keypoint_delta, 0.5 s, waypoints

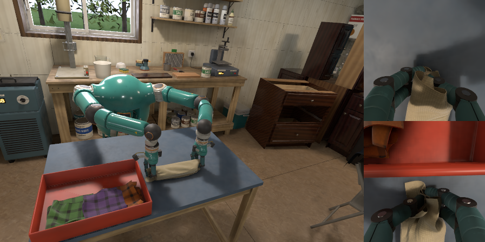R -75 670 717, 0 100 0, -43 0 90, 0, tips 0 -6 142, 12 9 145, -12 9 145. L 152 671 815, 0 100 1, 43 1 -90, 0, tips 0 5 142, 12 -8 145, -12 -8 145. Base. Camera 689, 5 46 89, 99 -11 0

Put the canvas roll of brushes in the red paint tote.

R500489499500500502500499502t500515492i500486494m500487495 L500489499499499503499499503t500486492i500514493m500514494 B500500500
